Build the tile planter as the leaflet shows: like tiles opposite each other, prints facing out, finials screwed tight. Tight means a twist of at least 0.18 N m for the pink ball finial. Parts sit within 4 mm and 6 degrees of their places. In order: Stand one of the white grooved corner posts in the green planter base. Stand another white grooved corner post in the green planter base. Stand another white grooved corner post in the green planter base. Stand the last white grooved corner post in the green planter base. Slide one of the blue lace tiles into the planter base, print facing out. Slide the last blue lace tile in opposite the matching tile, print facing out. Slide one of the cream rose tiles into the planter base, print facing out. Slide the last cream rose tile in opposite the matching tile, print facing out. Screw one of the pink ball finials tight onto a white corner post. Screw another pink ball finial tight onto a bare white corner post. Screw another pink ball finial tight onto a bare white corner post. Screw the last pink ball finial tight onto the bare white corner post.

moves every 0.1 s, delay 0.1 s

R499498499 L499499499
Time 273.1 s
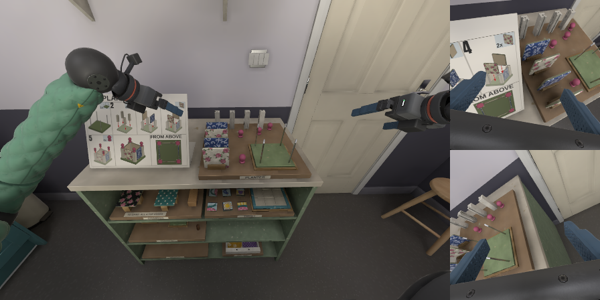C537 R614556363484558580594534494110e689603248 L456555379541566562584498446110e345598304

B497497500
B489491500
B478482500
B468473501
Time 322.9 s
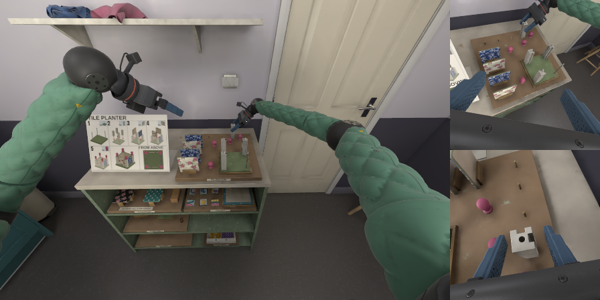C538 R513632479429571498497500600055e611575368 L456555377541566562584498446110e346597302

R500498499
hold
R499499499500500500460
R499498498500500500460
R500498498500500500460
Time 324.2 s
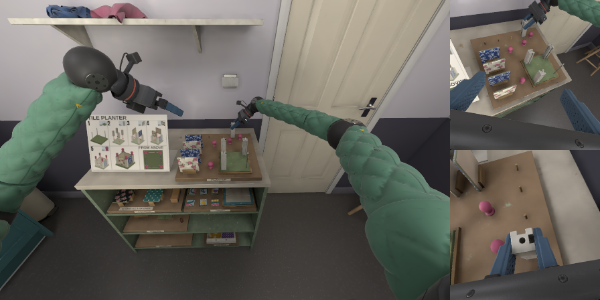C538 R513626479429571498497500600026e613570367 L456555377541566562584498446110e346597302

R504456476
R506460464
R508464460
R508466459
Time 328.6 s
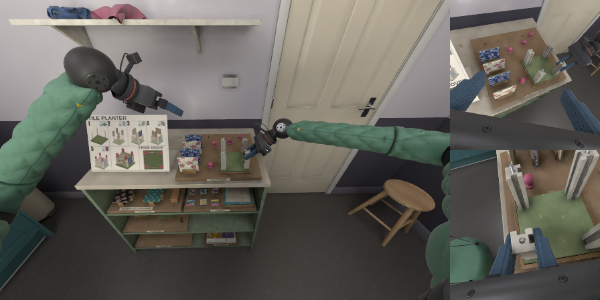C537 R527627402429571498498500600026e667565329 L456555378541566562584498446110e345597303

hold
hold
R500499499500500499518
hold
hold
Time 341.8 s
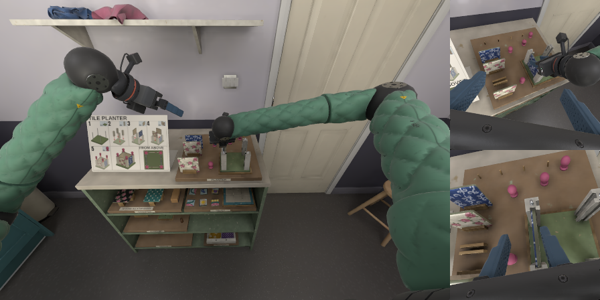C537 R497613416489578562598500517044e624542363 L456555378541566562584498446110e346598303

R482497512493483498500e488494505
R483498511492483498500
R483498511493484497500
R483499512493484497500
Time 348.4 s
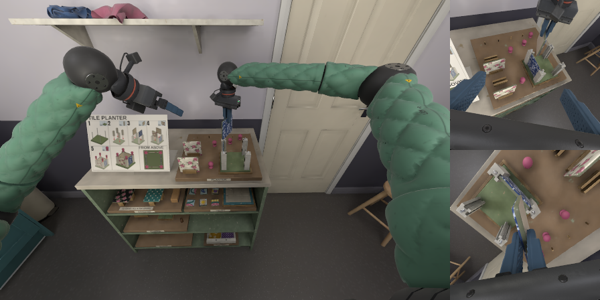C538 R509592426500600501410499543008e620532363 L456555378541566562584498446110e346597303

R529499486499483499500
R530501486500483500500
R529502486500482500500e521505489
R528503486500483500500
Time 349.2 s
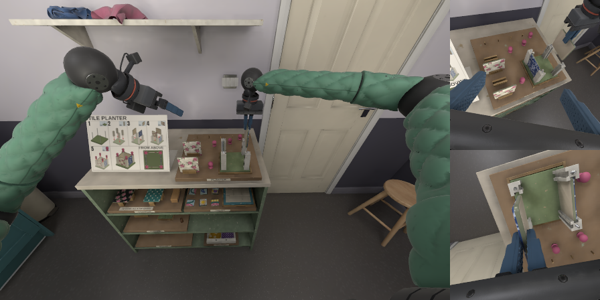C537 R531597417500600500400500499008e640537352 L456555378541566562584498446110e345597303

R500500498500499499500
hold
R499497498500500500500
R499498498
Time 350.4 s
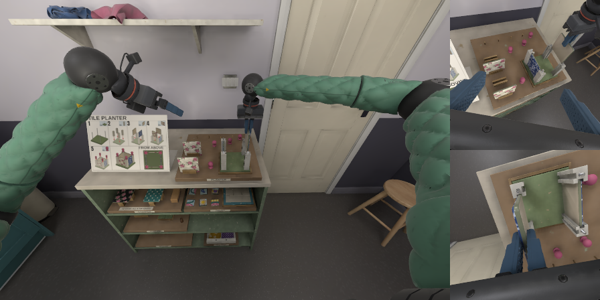C538 R531601416500600500400500499008e640538352 L456555378541566562584498446110e346597303

R500502499
R500502499
R500503498
R499503498
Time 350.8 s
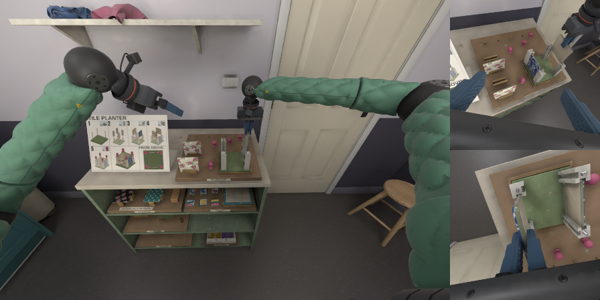C538 R531603416500600500400500499008e641539352 L456555378541566562584498446110e346597303

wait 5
R499498498
hold
hold
hold
R499505499
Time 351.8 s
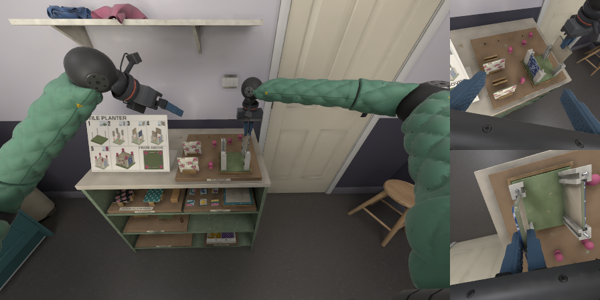C538 R531604416500600500400500499008e640540353 L456555378541566562584498446110e346597303

R499514499
R500521498e493509506
R500524498e493510506
R500525498e493511506
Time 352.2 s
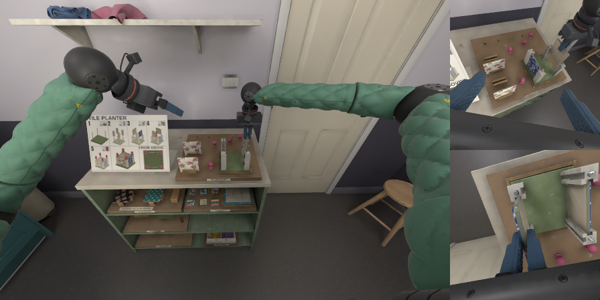C538 R531612416500600500400500499008e640543353 L456555378541566562584498446110e346597303

R500525499
R500522499
R499518499
R499513498
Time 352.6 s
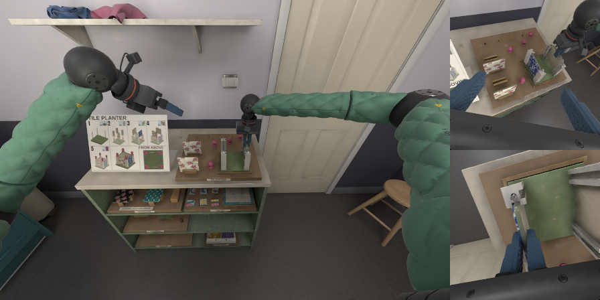C538 R531624416500600500400500499008e639547354 L456555378541566562584498446110e346597303

R500508498
hold
R500499499
hold
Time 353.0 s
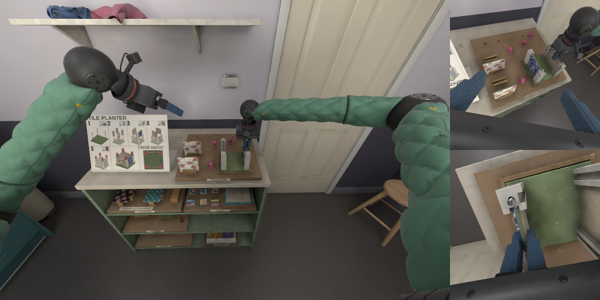C537 R531626416500600500400500499008e640548354 L456555378541566562584498446110e346597303

hold
hold
hold
R499499499500500500536
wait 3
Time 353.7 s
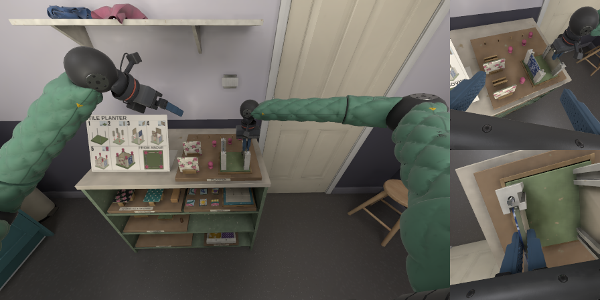C537 R531626416500600500400500499028e639548354 L456555378541566562584498446110e346597303

hold
hold
R500493498
R500485498
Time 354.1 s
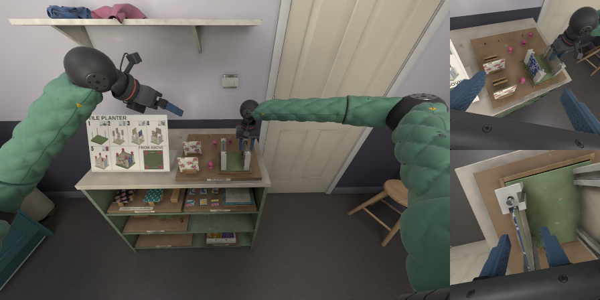C538 R531626416500600500400500499044e640548354 L456555378541566562584498446110e346597303

R498473498
R496461498499502500500
R490457496497507500500e489484506
R482464493494512500500e481485511
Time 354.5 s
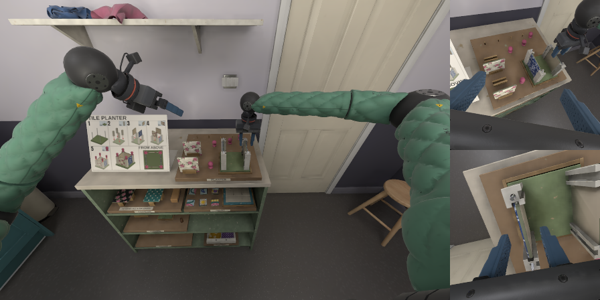C538 R530613415500600499400500502044e639542354 L456555378541566562584498446110e346597303

R477474491493515500500
R475487491493516501500
R476494491492516502500
R475498491492516502500
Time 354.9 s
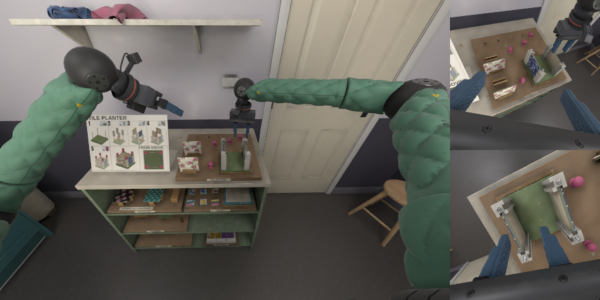C537 R520604412497599488403500524044e632540358 L456555378541566562584498446110e346597303

R476500491493516503500
R475502490493516504500
R475504491493517504500e483507510
R474504492493517504500
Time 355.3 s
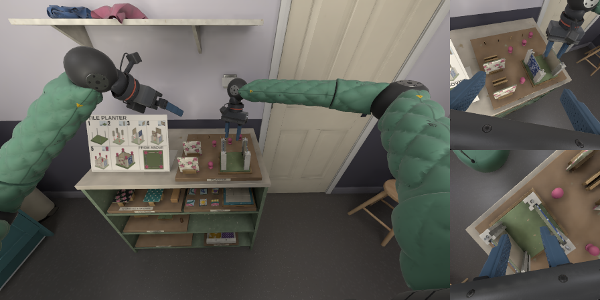C538 R508606408487597478414500550044e627542361 L456555378541566562584498446110e346597303

R474504492494516504500
R474505492494516505500
R474505492495516506500
R475506492495516506500
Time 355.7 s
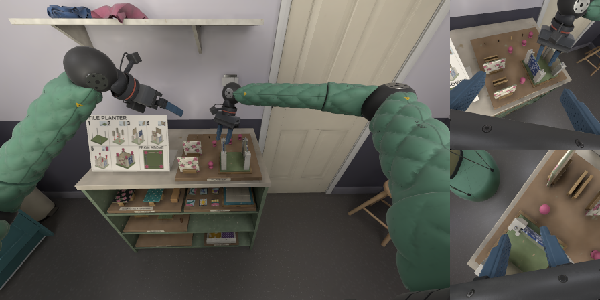C538 R497608406476594474427501568044e624546363 L456555378541566562584498446110e346597303

R475506492495516506500
R475506493495516506500e491511505
R475506494496516507500
R474506494497516507500
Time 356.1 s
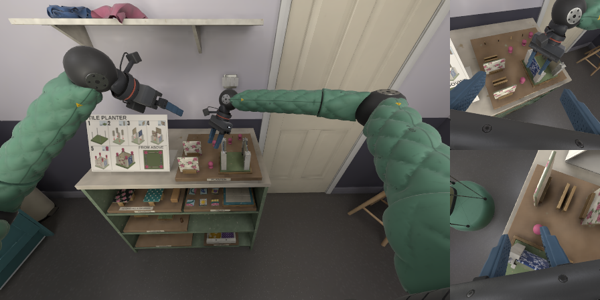C538 R485611403460588475448501586044e622549364 L456554378541566562584498446110e346597303

R475506493497516507500
R475507493497517508500
R475507495498517508500
R475506495498516507500
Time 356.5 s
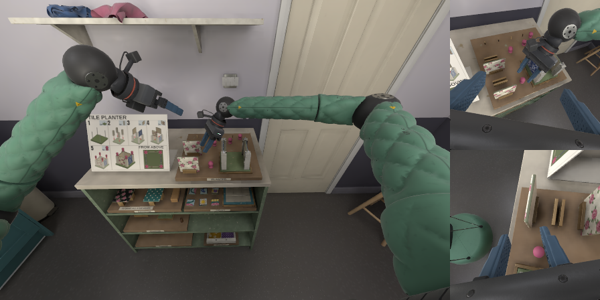C538 R475614400447583482468500595044e621553365 L456554378541566562584498446110e346597303

R475506495499516507500e490506505
R477506495500515507500e491505505
R482504496500512507500e491504504
R487503496499508505500
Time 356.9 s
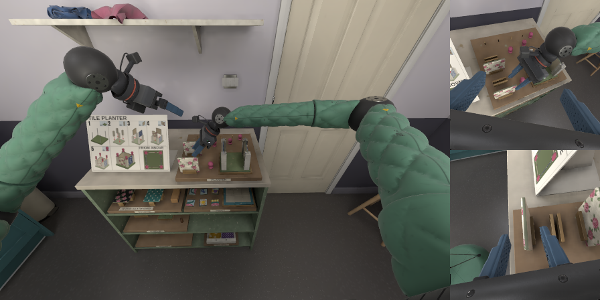C537 R464619399436576494491500600044e619554366 L456555378541566562584498446110e346598303

R493500498500505503500
R498500498
hold
R500498499500500500500
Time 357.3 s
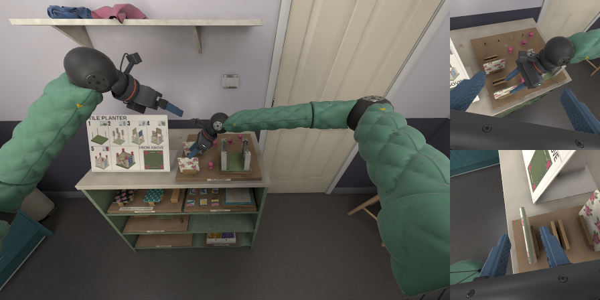C538 R461619398432574498498500600044e618554366 L456555378541566562584498446110e346597303

hold
R499502499
R496509498
R493516498
R491520499
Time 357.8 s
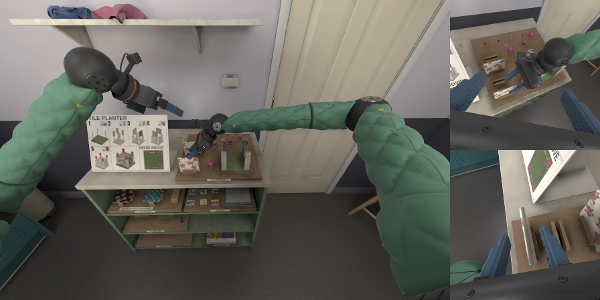C537 R460622398432574498498500600044e616556368 L456555378541566562584498446110e346597303

R492518499
R494513498
R496508498
hold
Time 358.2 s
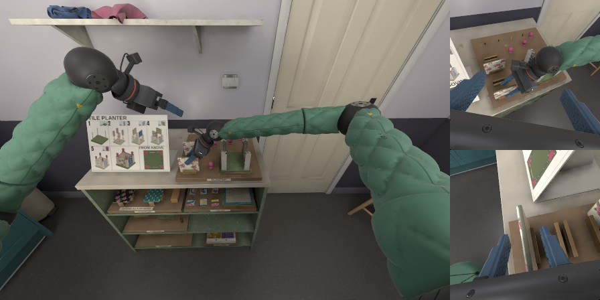C538 R457630398432574498498500600044e613560369 L456555378541566562584498446110e346597303

hold
hold
hold
hold
R502499500
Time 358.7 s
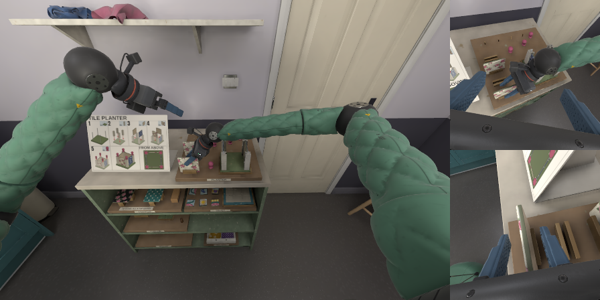C538 R456630398433574498498500600044e613560369 L456555378541566562584498446110e346597303

hold
hold
hold
R500498499500500500460
R500498499500500500460
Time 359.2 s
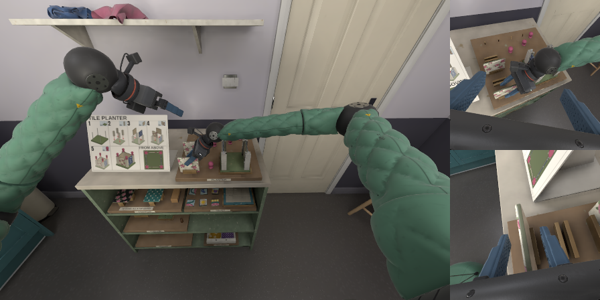C538 R457630398433574498498500600042e613560369 L456555378541566562584498446110e346597303

R501499498500500500460
hold
R501499499
hold
R501494499
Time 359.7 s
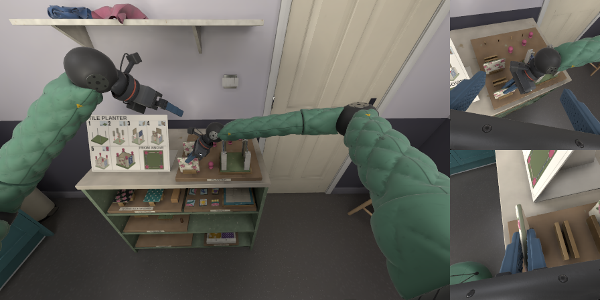C537 R457630398433574498498500600008e613560369 L456555378541566562584498446110e346597303

R501486499
R501473499e498490501
R502460499
R508454498
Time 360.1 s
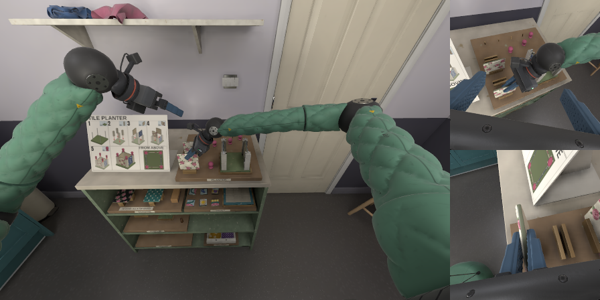C538 R457620398433574498498500600008e614554368 L456555378541566562584498446110e346598302

R517453499
R526454501
R532458501e523489488
R537466501e528492485
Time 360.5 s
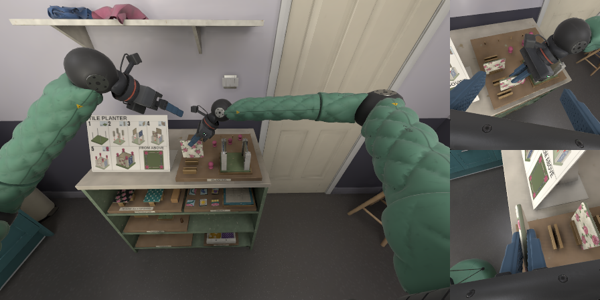C538 R467601399433574498498500600008e625547363 L456555378541566562584498446110e346598303

R542473501e532498482
R547481501e533503480
R551488502e536507477
R550494501e533508477
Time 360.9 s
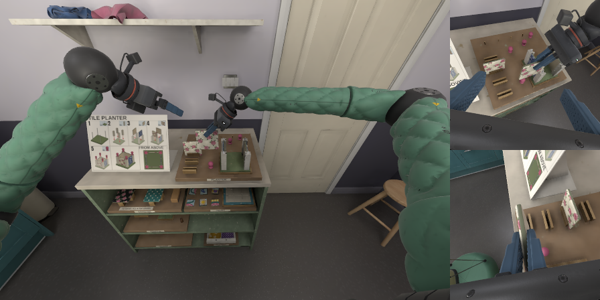C537 R487593400433574498498500600008e642545353 L456555378541566562584498446110e346597303

R550499502
R548502502
R544505501
R535507500
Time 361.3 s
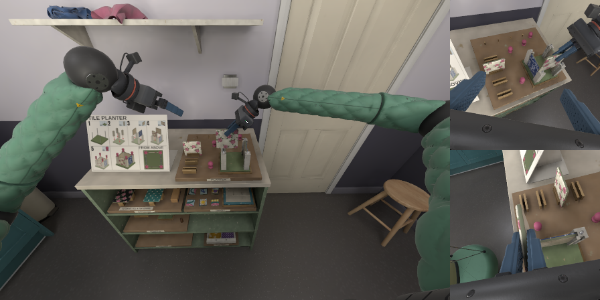C537 R511594402432574498498500600008e656549340 L456555378541566562584498446110e345597303

R521509500e510506491
R509507500
R502503499
hold
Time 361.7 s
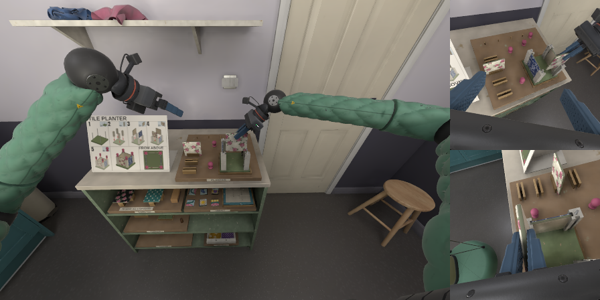C537 R515598402433574498498500600008e660551337 L456555378541566562584498446110e345598303

hold
hold
hold
hold
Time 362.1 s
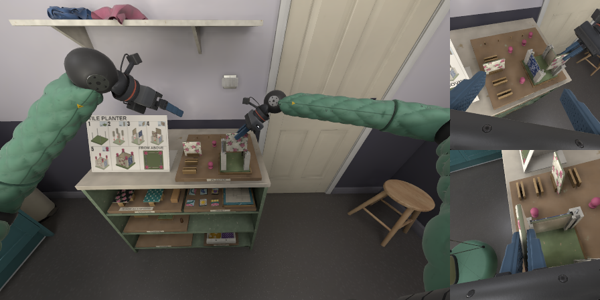C537 R515598402432574498498500600008e660551337 L456555378541566562584498446110e345598303

R497497498
hold
hold
hold
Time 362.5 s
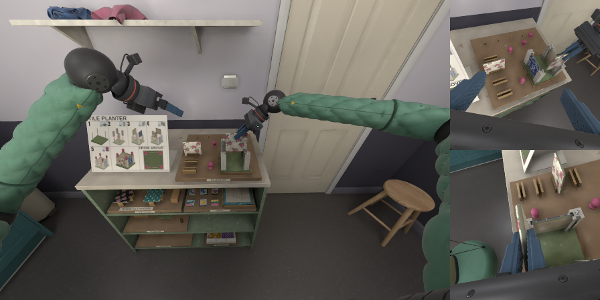C537 R515598402433574498498500600008e660551337 L456555378541566562584498446110e345598303

hold
R499499499
R499501499500501500500
R499503498
R499503498501501500500
R499503499
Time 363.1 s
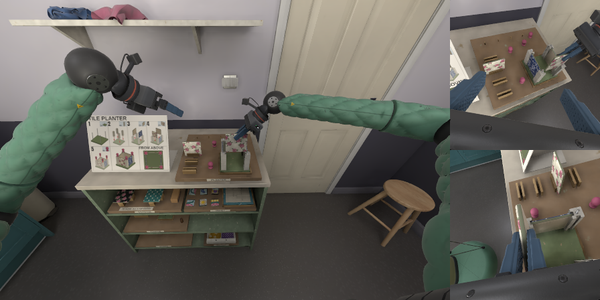C537 R515599402432574499499500600008e660552337 L456555378541566562584498446110e345598303

R499503499
R499504498
R499504498
R499503499
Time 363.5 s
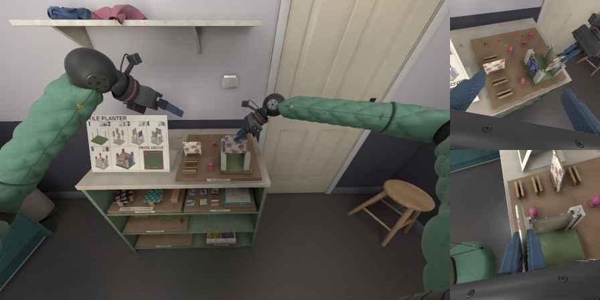C537 R514601401432574500499500600008e660553337 L456555378541566562584498446110e345598303

R499502499
R499502499
R499503498
R500502498
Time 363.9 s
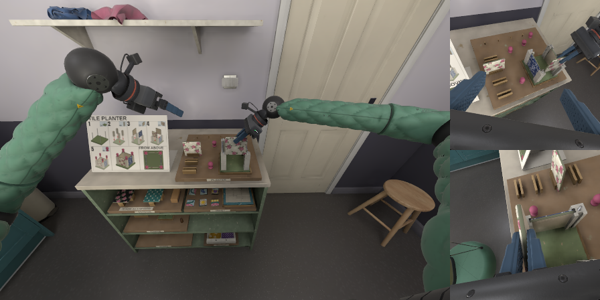C537 R514603402432574500499500600008e660553337 L456555378541566562584498446110e345598303

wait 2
R499498499
hold
R499502499
R499510498
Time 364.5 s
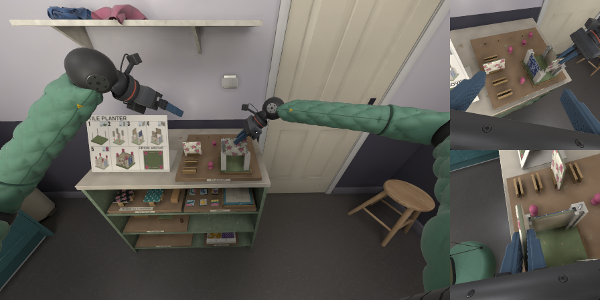C537 R514604402432574500499500600008e660554337 L456555378541566562584498446110e345598303

R499518498
R500523499e495507506
R500523499e494507506
R499524498
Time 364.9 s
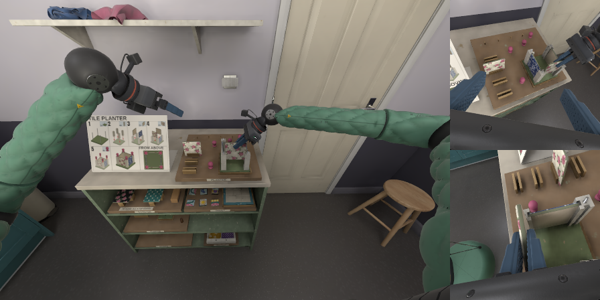C537 R515613402432574500499500600008e660556338 L456555378541566562584498446110e345598303

R499524498
R500521498
R500516499
R499511499
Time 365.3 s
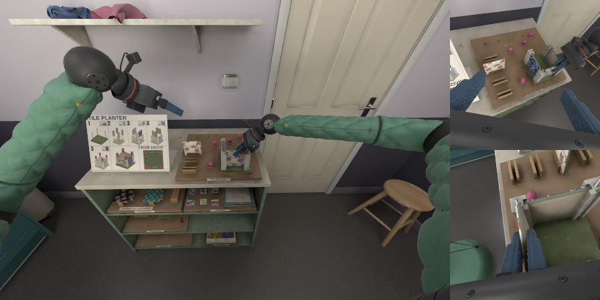C537 R515624402432574500499500600008e659560338 L456555378541566562584498446110e345597303

R499505498
hold
R500499499
hold
